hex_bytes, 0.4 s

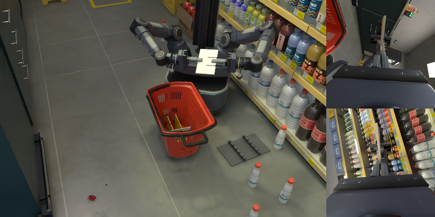R 205 965 1503, 97 -8 -23, 13 97 22, 3. L 277 959 1485, -97 8 23, -13 -97 -23, 3. Base. Camera 1664, 0 66 75, 100 0 0

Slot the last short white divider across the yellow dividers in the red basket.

8097FF8047F7801805FFF7FD8057FE800800800C79800800800
